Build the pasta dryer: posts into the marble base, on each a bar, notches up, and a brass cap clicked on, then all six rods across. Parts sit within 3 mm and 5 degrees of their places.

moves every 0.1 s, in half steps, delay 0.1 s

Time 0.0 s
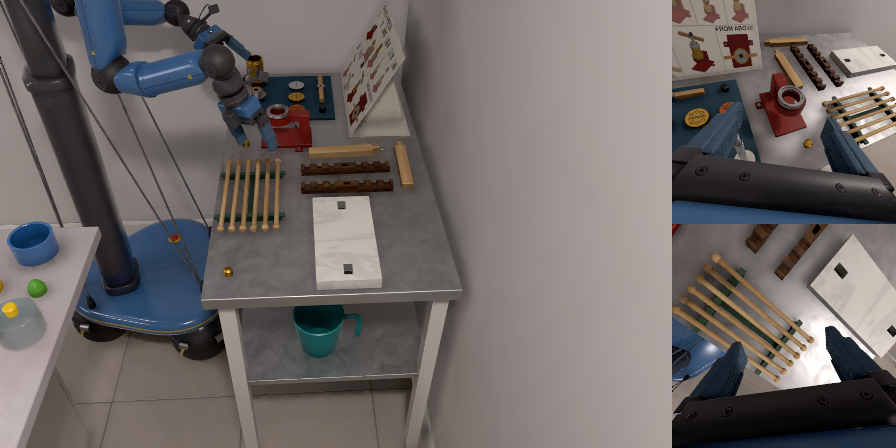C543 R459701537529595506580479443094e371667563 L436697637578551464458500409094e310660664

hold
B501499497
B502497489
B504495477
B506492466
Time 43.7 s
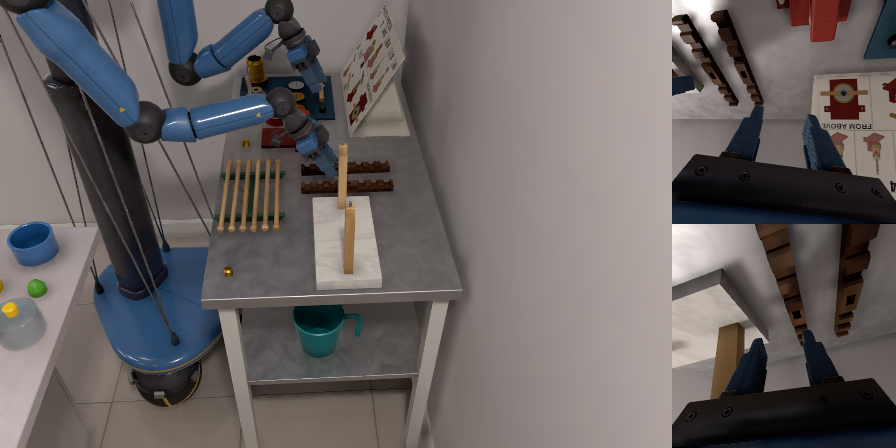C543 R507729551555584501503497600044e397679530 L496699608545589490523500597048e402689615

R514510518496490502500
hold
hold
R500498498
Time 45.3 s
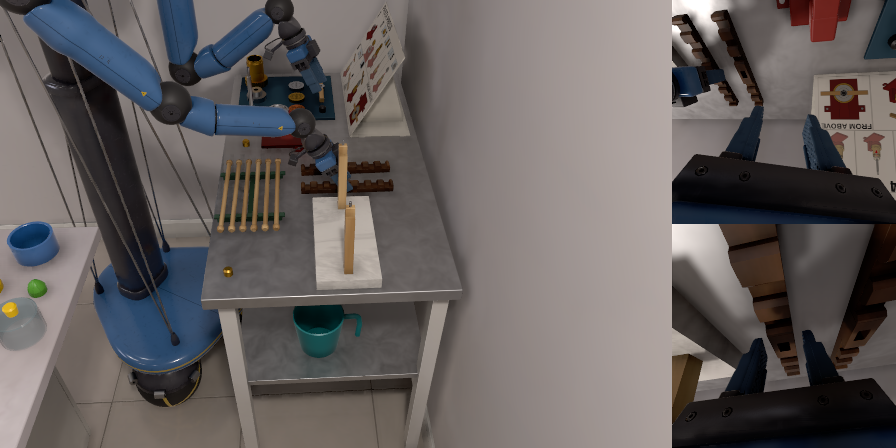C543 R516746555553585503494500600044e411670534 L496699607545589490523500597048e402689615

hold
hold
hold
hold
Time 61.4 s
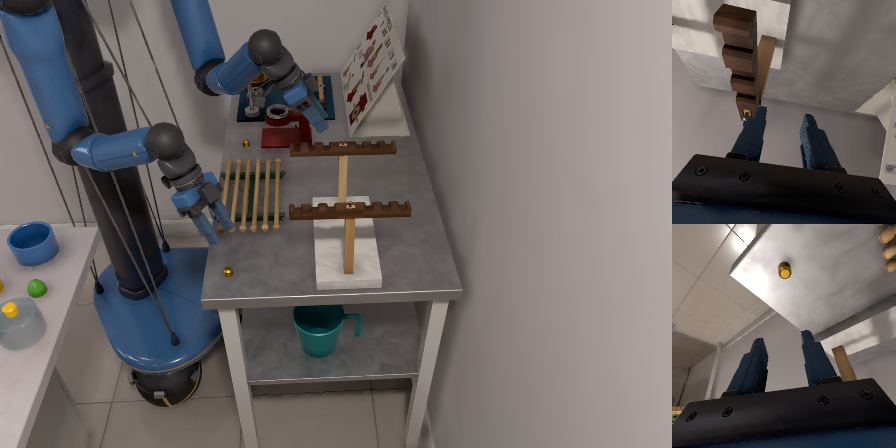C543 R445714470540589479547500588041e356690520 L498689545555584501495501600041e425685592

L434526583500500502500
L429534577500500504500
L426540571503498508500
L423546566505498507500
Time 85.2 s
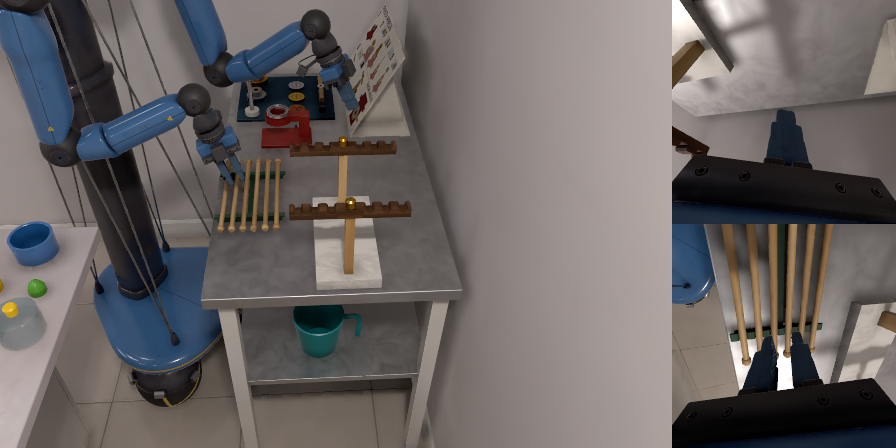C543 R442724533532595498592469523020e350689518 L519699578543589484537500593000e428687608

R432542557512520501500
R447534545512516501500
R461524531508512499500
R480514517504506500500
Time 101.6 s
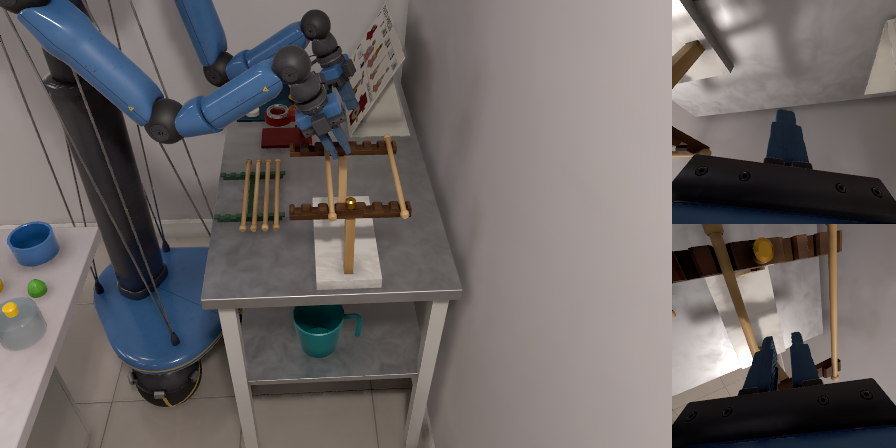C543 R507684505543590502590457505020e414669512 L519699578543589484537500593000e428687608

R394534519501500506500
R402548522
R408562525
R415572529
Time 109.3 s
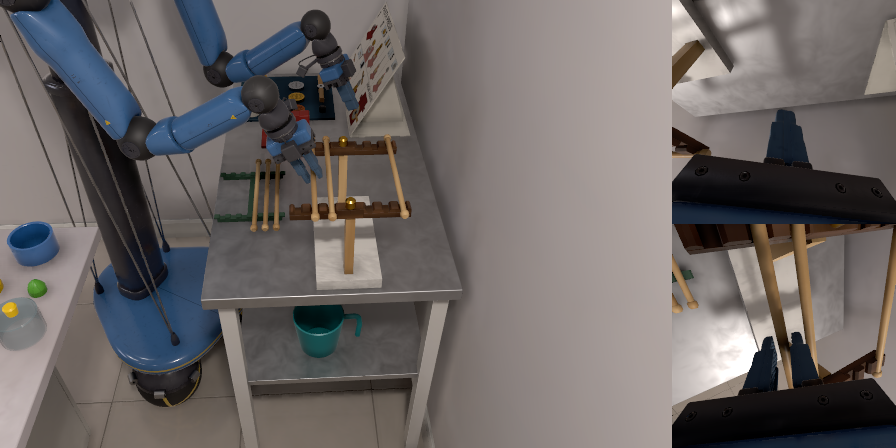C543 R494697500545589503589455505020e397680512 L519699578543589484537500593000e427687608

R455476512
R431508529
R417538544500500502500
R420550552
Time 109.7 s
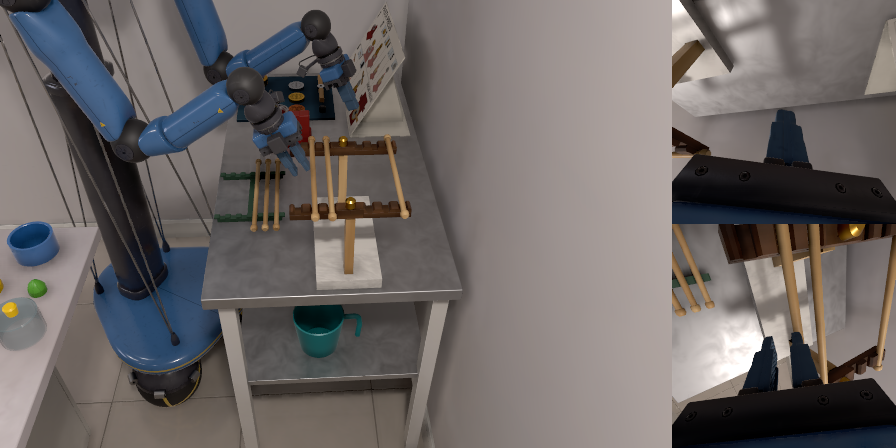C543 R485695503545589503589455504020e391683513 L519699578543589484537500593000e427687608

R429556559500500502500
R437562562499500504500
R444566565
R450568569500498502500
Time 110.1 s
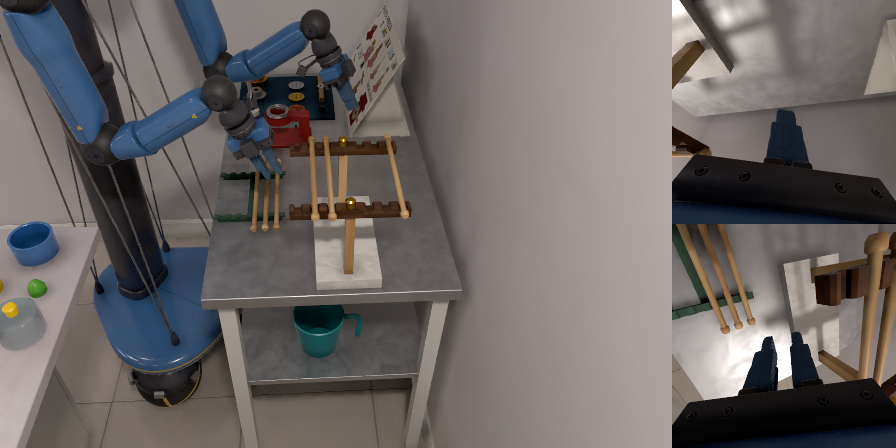C543 R469707515543590502590457505020e371688518 L518699578543589484537500593000e427687608

R452566570500498504500
R450564573
R450564573500500502500
R452562572
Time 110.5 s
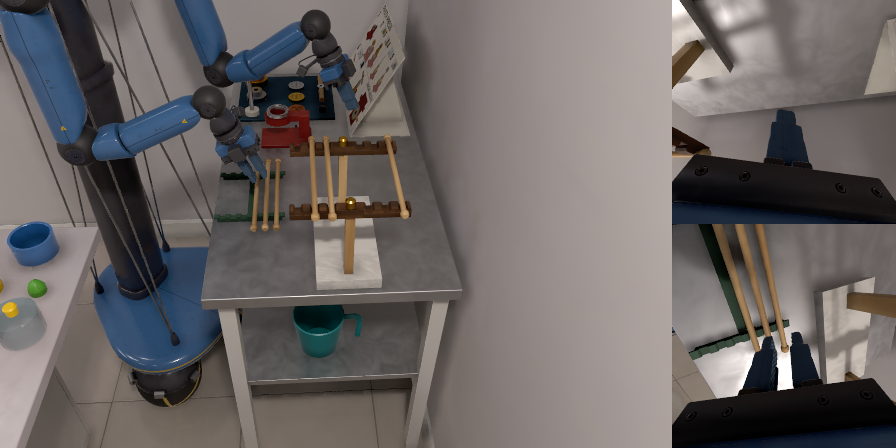C543 R458722531541591502591459505020e357690519 L519699578543589484537500593000e427687608

R457550564502500502500
R468538548
R480524531
R492510513
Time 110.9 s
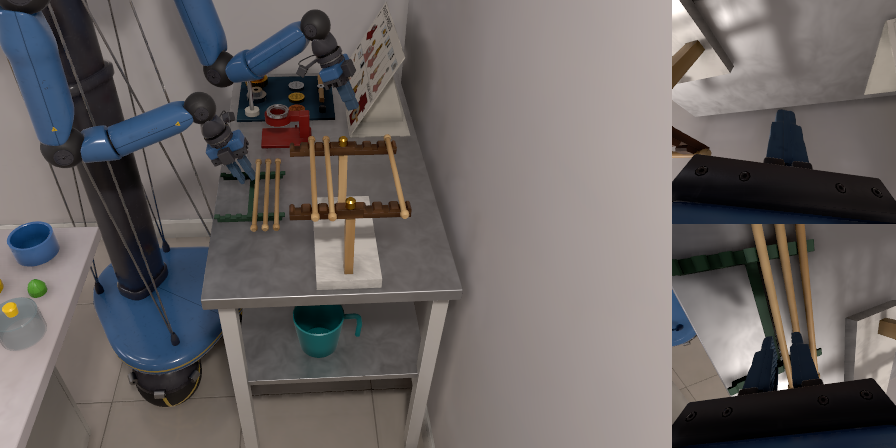C543 R449733544540591502591460505020e350689517 L519699578543589484537500593000e427687608

hold
hold
R508514499
R516532500
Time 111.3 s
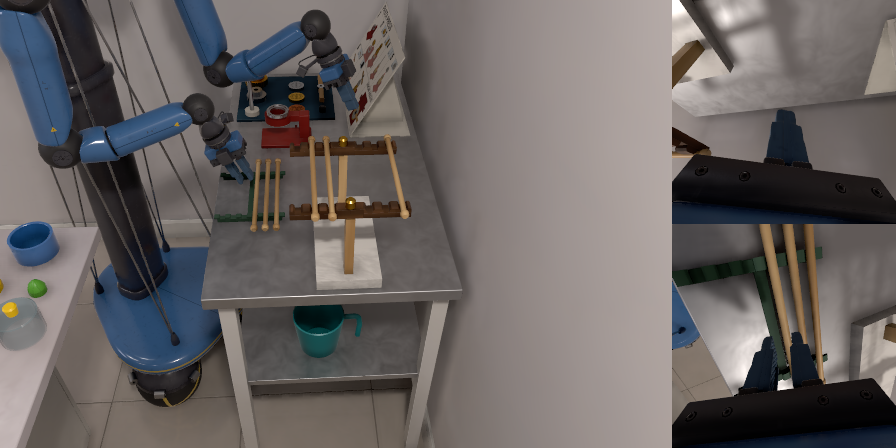C543 R448734546540591503591460505020e350689516 L519699578543589484537500593000e427687608

R522544501498500502500
R524548501
R520540500
R512528501
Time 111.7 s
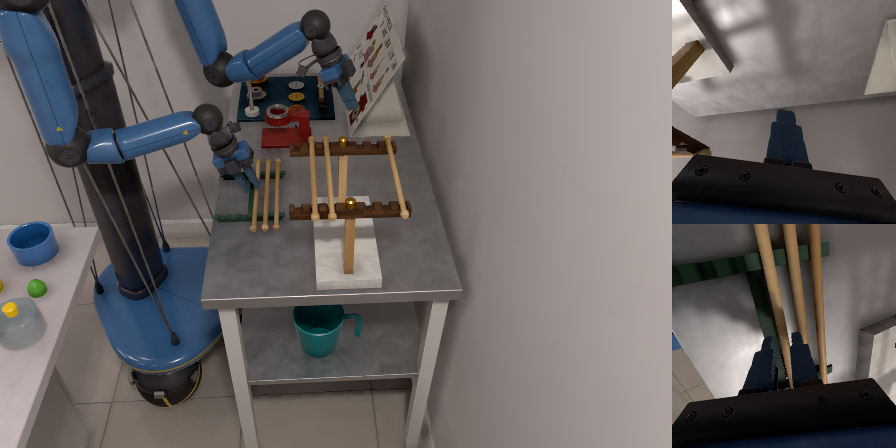C543 R452743546539592502592461505020e354689518 L519699578543589484537500593000e427687608

R504514501
R500504500
hold
hold
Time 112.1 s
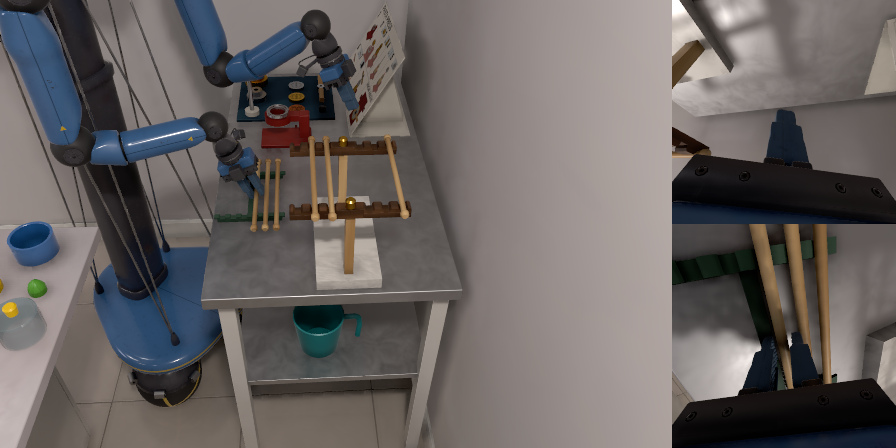C543 R454747546539592502592461505020e355690518 L519699578543589484537500593000e427687608

R500500500500500500480
hold
hold
hold
hold
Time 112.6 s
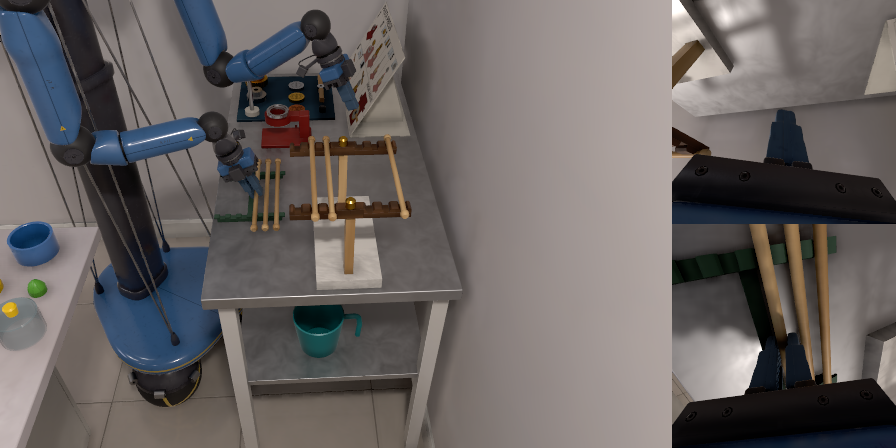C543 R454747546539592502592461505011e355690518 L519699578543589484537500593000e427687608

hold
R498494500
R494474499
R489452493
R496430480502500498500
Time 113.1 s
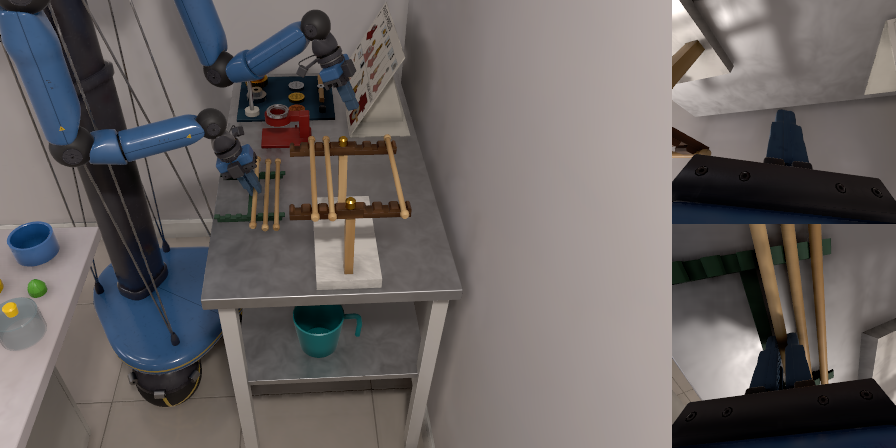C543 R453743546539592502592461505011e355690518 L519699578543589484537500593000e427687608

R508414467
R519406459502502498500
R527406456501502496500
R533410456
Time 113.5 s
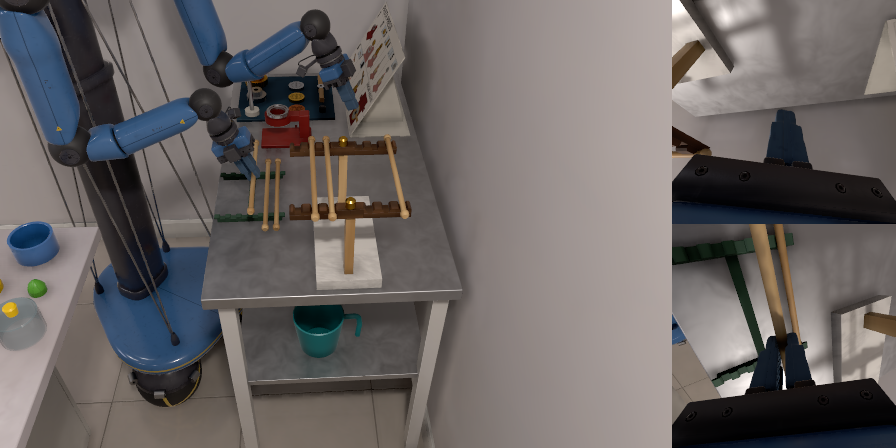C543 R455724539541591503591458504011e354690518 L519699578543589484537500593000e427687608

R537410457500502498500
R541412457500502496500
R545414456
R551418457500500498500
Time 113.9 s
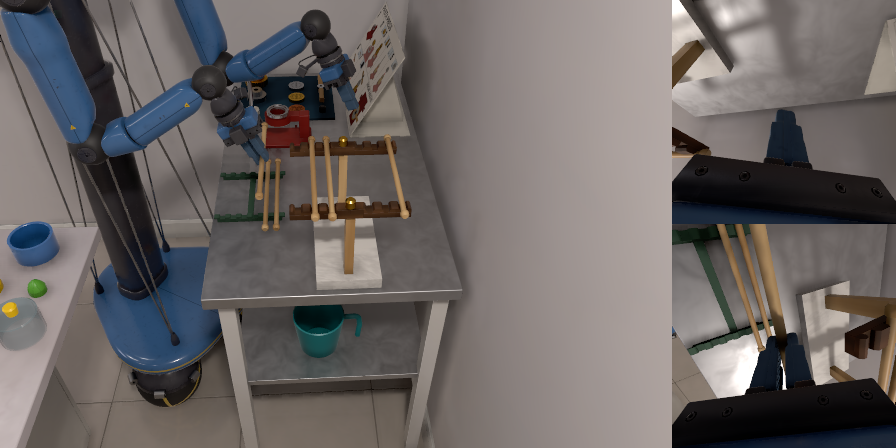C543 R463705529544590503590456503011e365689520 L519699578543589484537500593000e427687608

R559424458500500496500
R570432459
R578440462500500498500
R587450467498500498500
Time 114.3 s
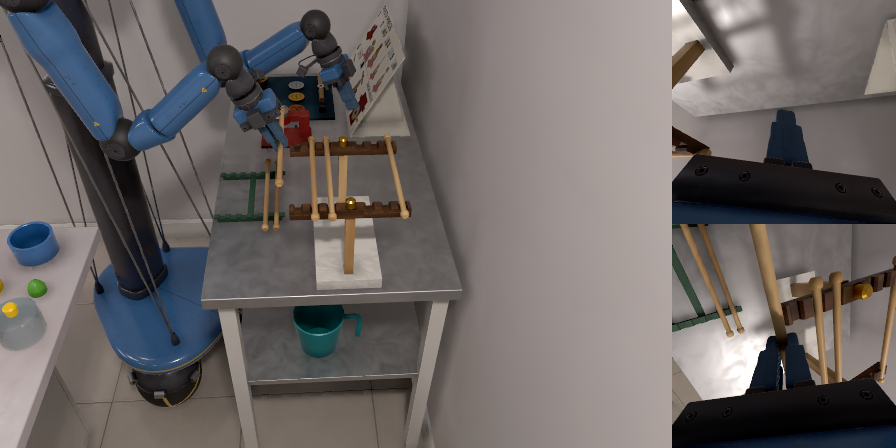C543 R477689520546589503589454503011e384686519 L519699578543589484537499593000e427687608

R593462469498500496500
R597474472498498496500
R599484472
R599496470498498498500
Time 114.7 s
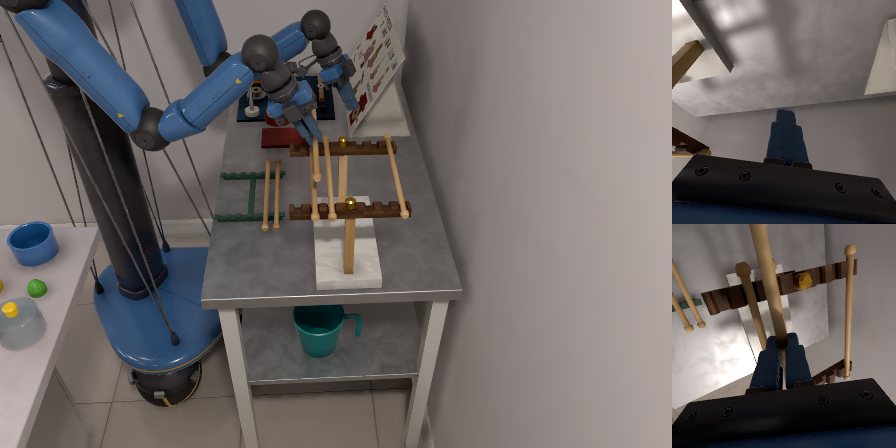C543 R498682513546588503588453505011e403677516 L519699578543589484537499593000e427687608

R599506468
R593520467
R580532466
R557538471
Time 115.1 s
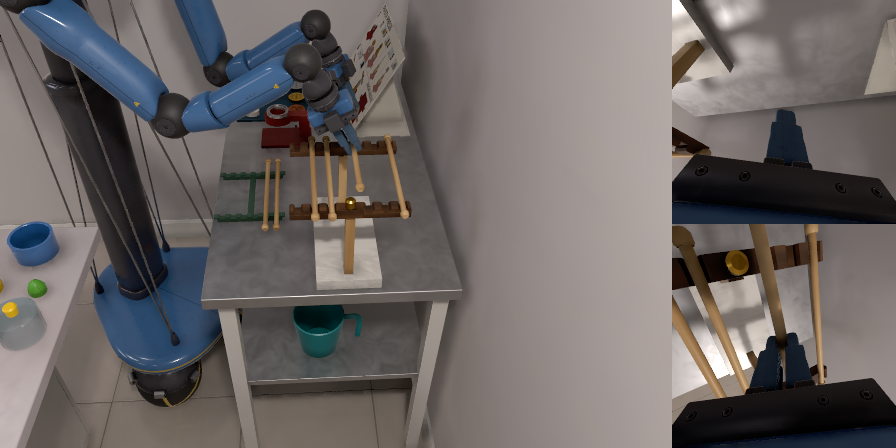C543 R519684506546589502588454506011e418666513 L519699578543589484537499593000e427687608

R534536478502502498500
R515524488
hold
hold
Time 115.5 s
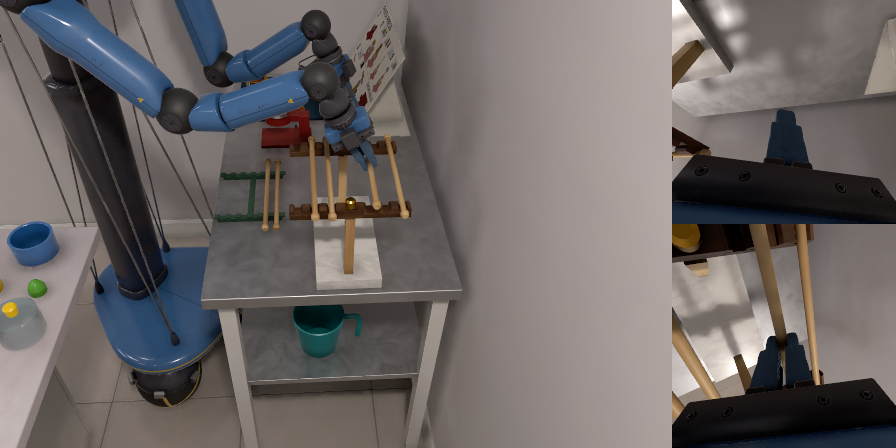C543 R526690502547588503588453505011e422662510 L519699578543589484537499593000e427687608

hold
hold
hold
R516508500
R528516501
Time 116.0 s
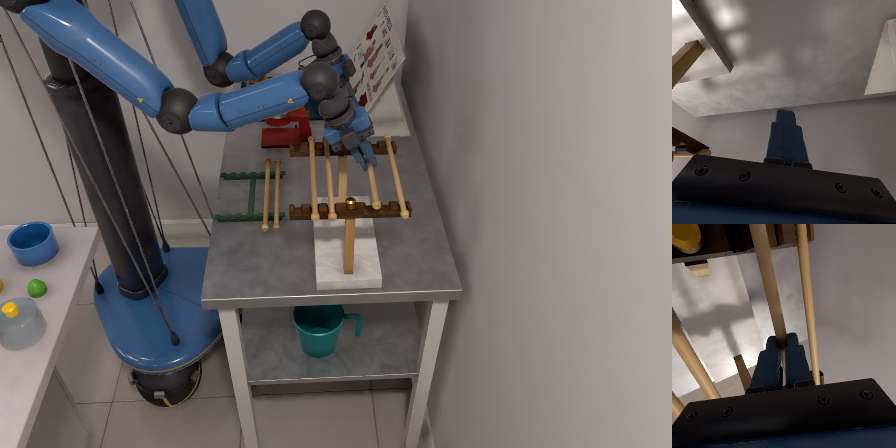C543 R526690502547588503588453505011e422662510 L519699578543589484537500593000e427687608

R528520501
R522524501498500500500
R512520501
R502516500500500500500
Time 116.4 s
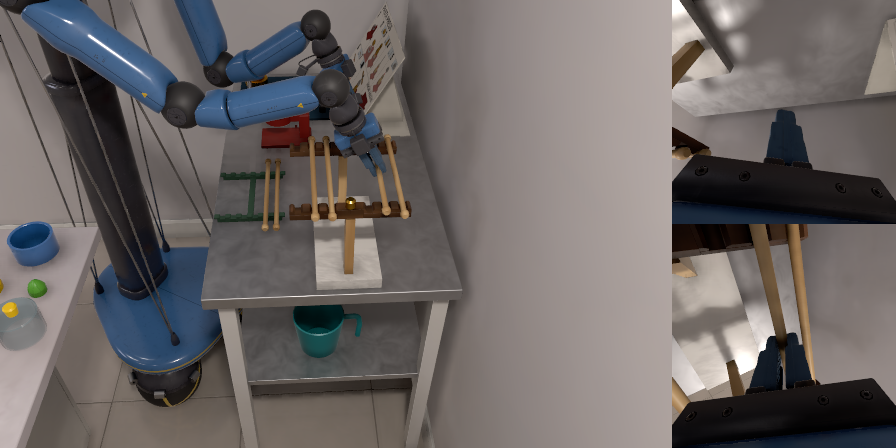C543 R531695502547588502588453505011e426657510 L519699578543589484537500593000e427687608

hold
R498502500
hold
hold
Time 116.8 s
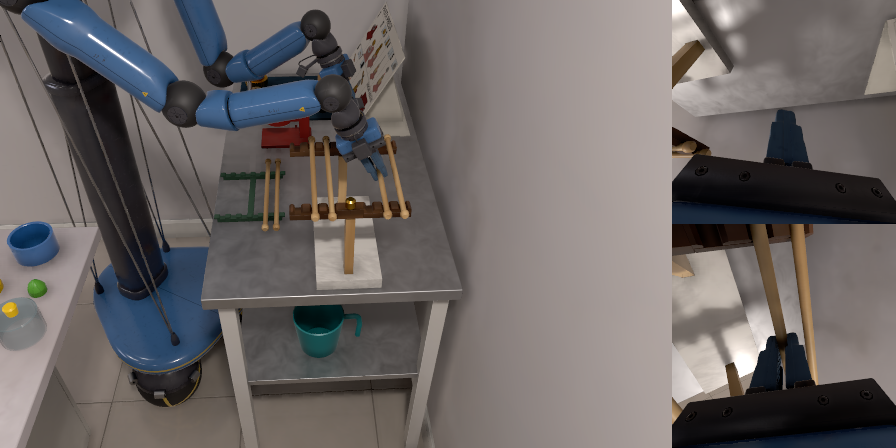C543 R532697502547588502588453505011e426657510 L519699578543589484537499593000e427687608

R500498500500500500510
R500498500500500500509
hold
hold
hold
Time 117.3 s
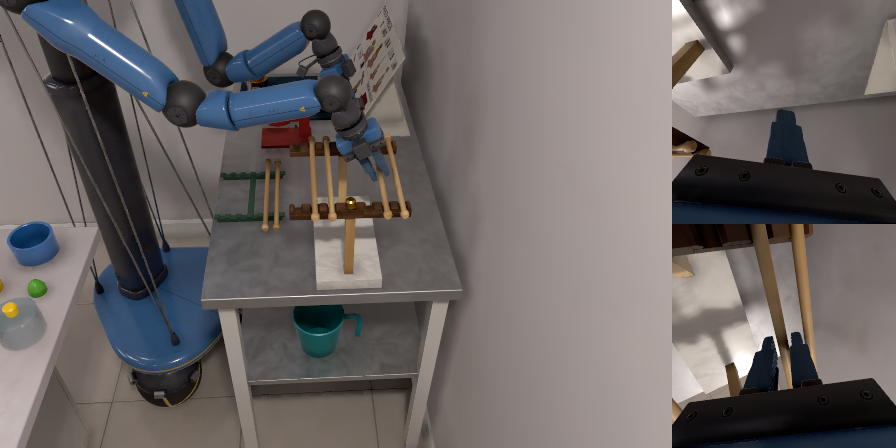C543 R532697502547588502588453505021e426657510 L519699578543589484537500593000e427687608

hold
R492488501
R480470502
R463458515
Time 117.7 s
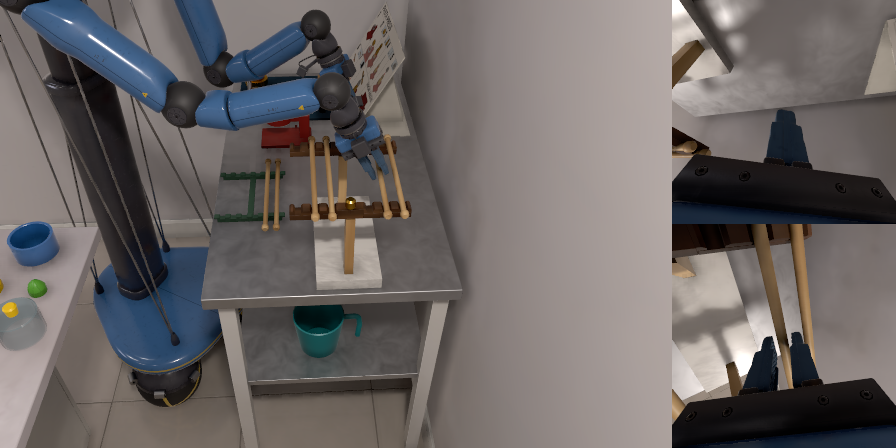C543 R531695502547588502588453505020e426658511 L519699578543589484537500593000e427687608

R444458539500500502500
R432462557
R428470567
R426476570
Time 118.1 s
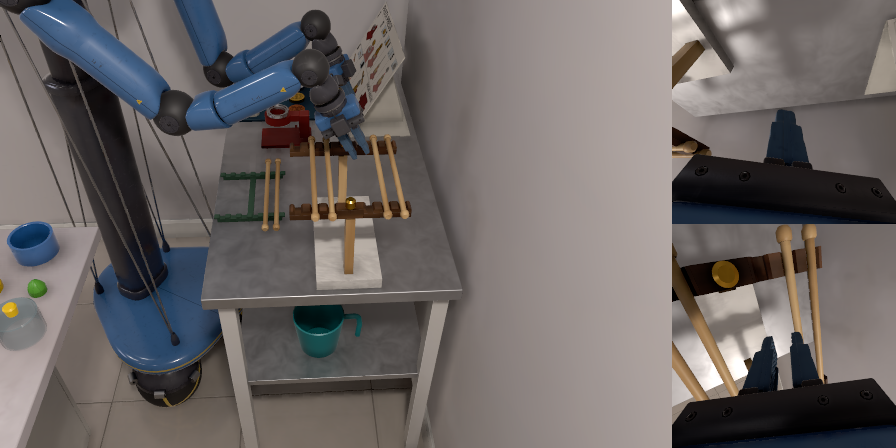C543 R518686511547588502588453505020e419665514 L519699578543589484537500593000e427687608

R424480570500498504500
R424486568
R422494568
R419504566502500502500
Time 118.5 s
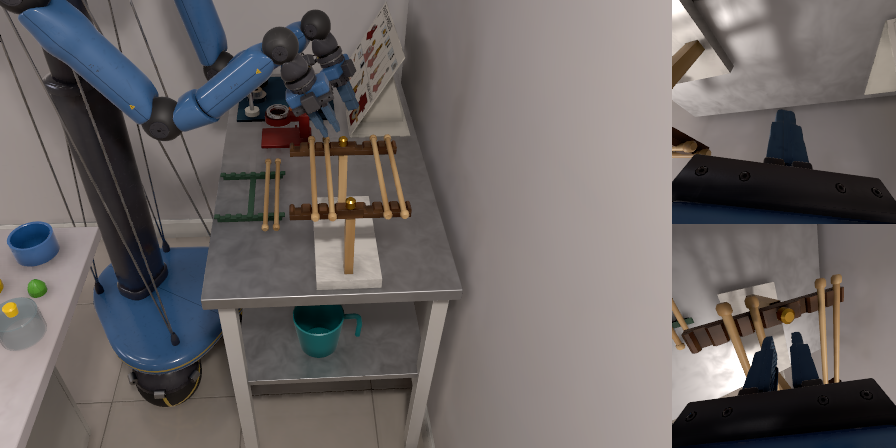C543 R502682526546589503589454505020e410673521 L519699578543589484537500593000e427687608

R419514564
R421530560
R424548552500500502500
R432564539
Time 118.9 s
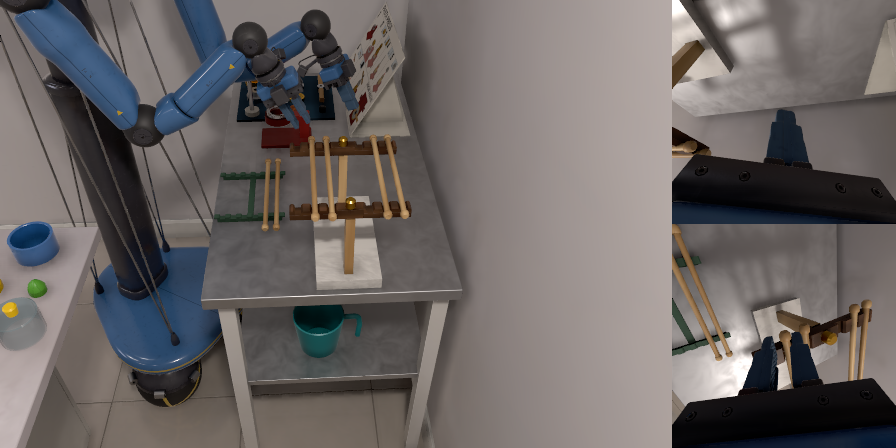C543 R485687539545589503589455505020e396680525 L519699578543589484537500593000e427687608

R443578525
R450588518
R451590514500500502500
R451590512
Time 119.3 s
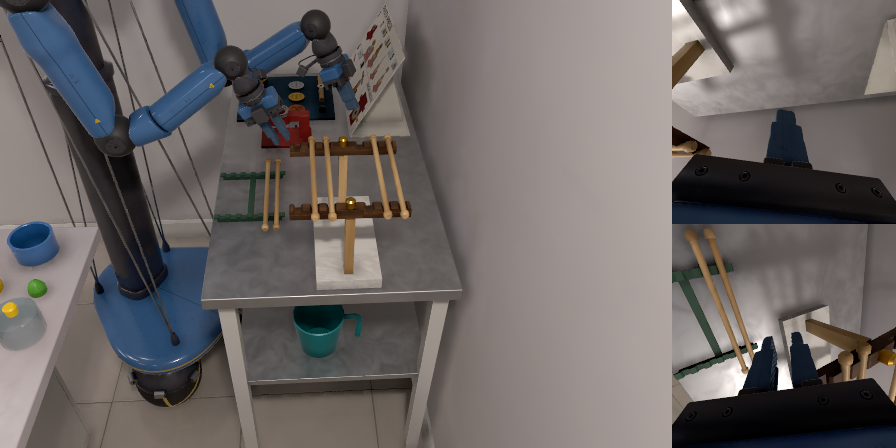C543 R472705545545589503589455505020e379687525 L519699578543589484537500593000e427687608

R449588510
R448586506500500502500
R448584504
R454572502498500502500
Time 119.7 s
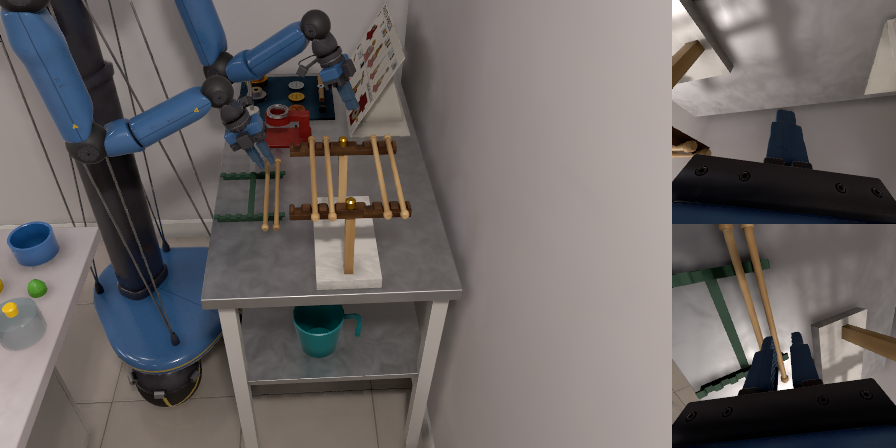C543 R461724546543590503590456505020e363689521 L519699578543589484537500593000e427687608

R464554498
R478532501
R490514501
hold
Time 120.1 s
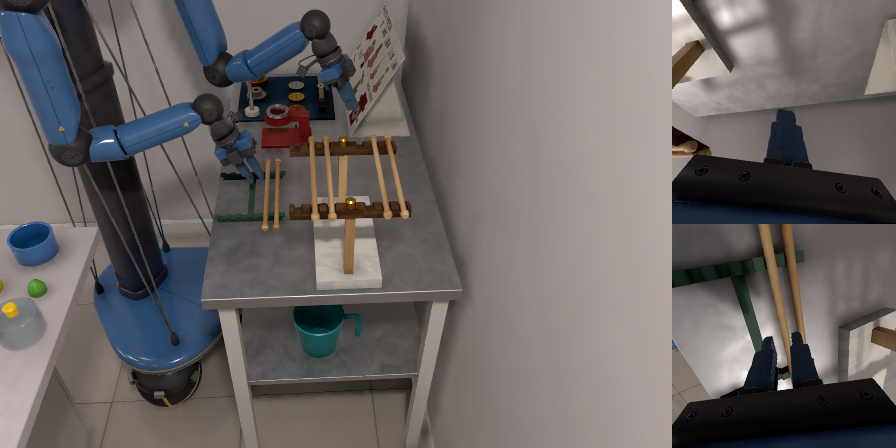C543 R454734547543590502590457505020e355690518 L519699578543589484537500593000e427687608

hold
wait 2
R510514499
R518532500500500502500
R524544501
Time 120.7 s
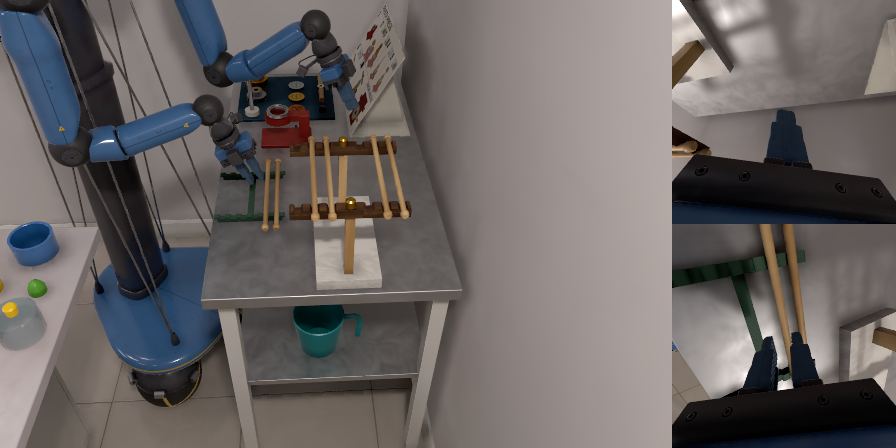C543 R455736546543590502590457505020e355690518 L519699578543589484537500593000e427687608

R526546501
R520540500
R512528501
R506514499
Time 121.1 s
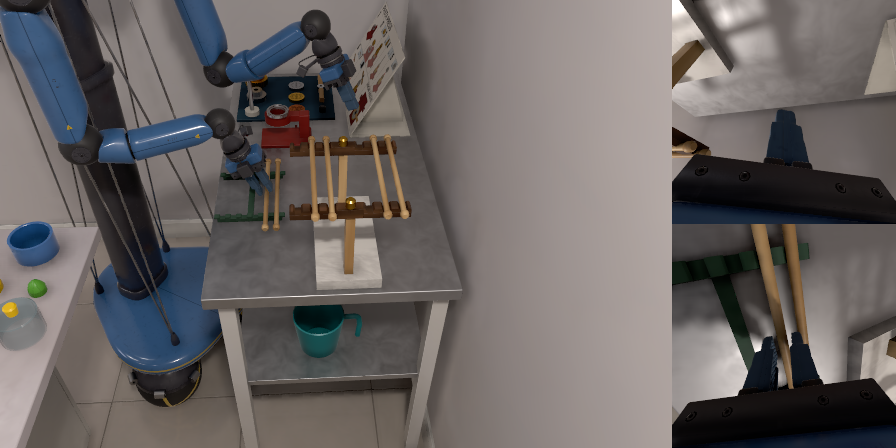C543 R460745547542591503591458505020e360690520 L519699578543589484537500593000e427687608

hold
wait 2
R498500500500500500480
hold
hold
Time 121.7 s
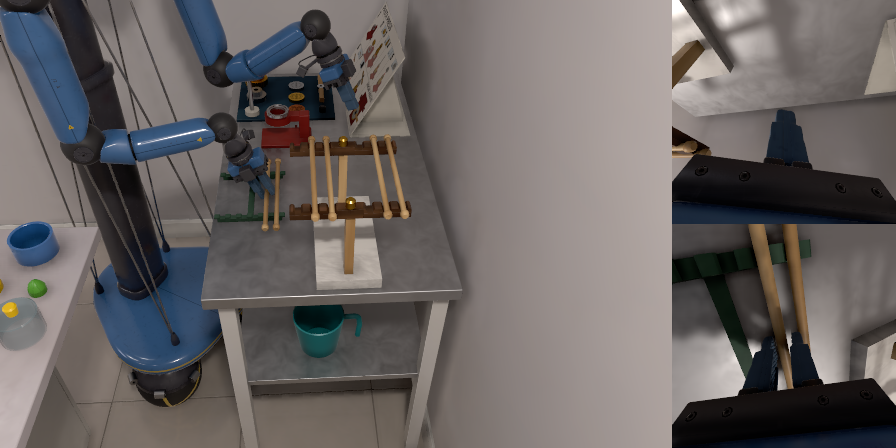C543 R461747547542591503591458505020e360689520 L519699578543589484537500593000e427687608

hold
hold
hold
R496486499
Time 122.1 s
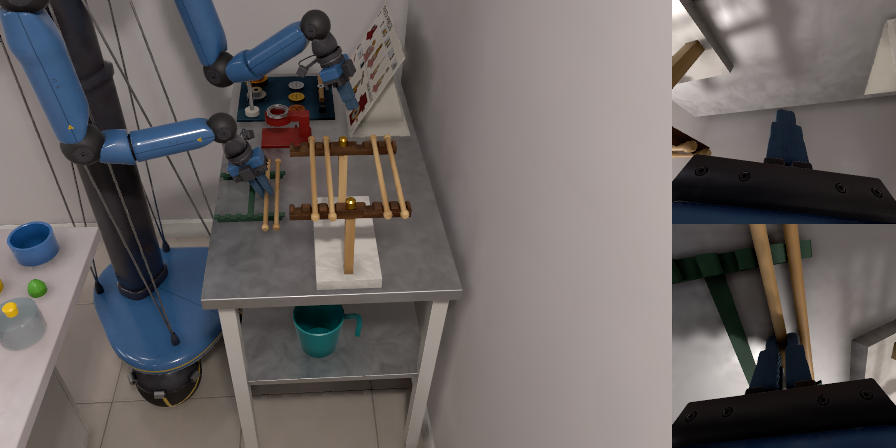C543 R461747547542591503591458505011e360689520 L519699578543589484537500593000e427687608

R489464493
R491446473
R503436441
R513432422
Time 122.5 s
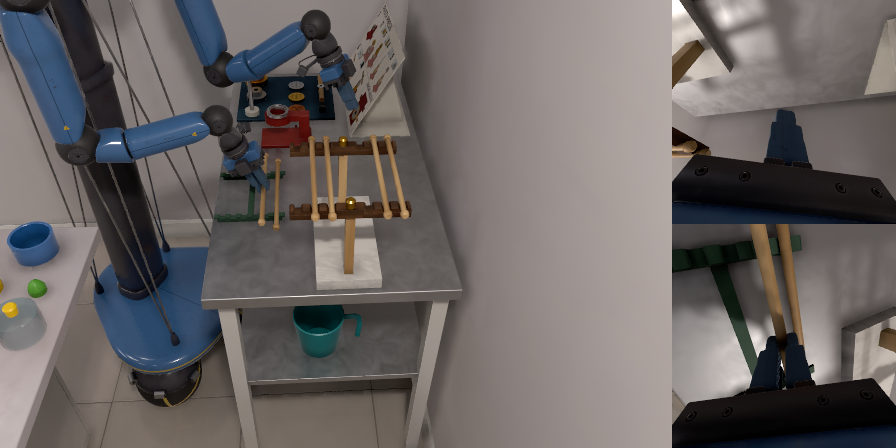C543 R459738542542591503591458505011e358690519 L519699578543589484537500593000e427687608

R518434417500502500500
R522432417
R525428420
R525426424
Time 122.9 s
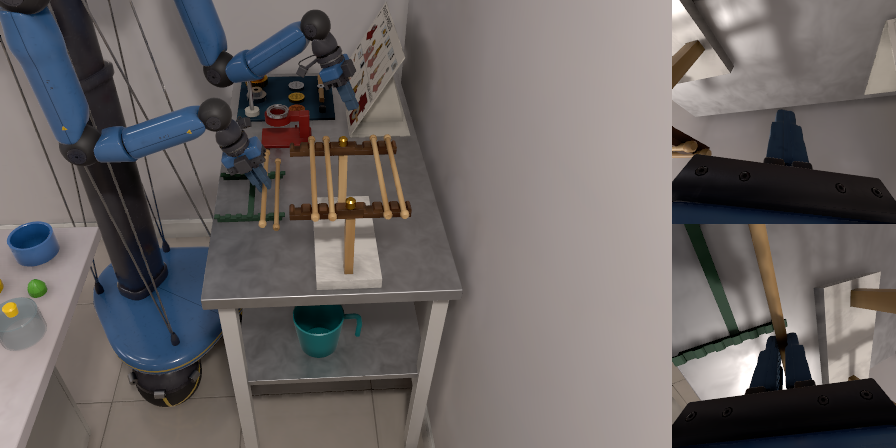C543 R463723524542591503591458504011e360689519 L519699578543589484537500593000e427687608

R527422426
R528418434
R529414442500502500500
R536414447
